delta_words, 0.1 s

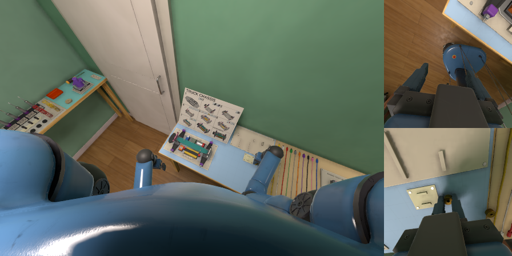R 450 889 228, 0 100 0, 90 0 -45, 20. L -224 823 185, 0 100 0, 99 0 -11, 94. Base. Camera 1727, 0 87 50, 100 0 0

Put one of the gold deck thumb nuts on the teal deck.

R up 6 near 1 close 20 L right 0 B500500500
